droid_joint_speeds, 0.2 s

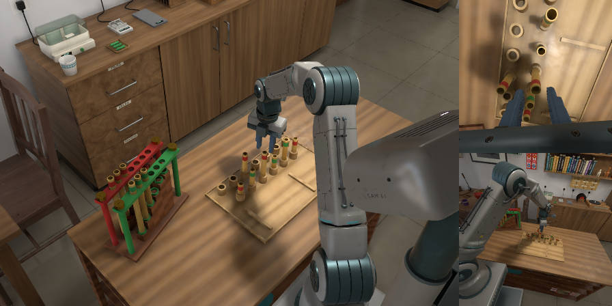R joints 44 37 13 93 -10 50 -132, 513 -315 168, 0 0 -100, -97 -25 0, 32. Torso joints 595. Base. Camera -96 516 1119, 49 -53 -69, -74 -68 0

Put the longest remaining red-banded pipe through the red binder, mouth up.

[-0.01, 0.13, -0.02, 0.07, -0.04, -0.20, 0.03, 0.71, 0.000, 0.000, 0.000, 0.00]
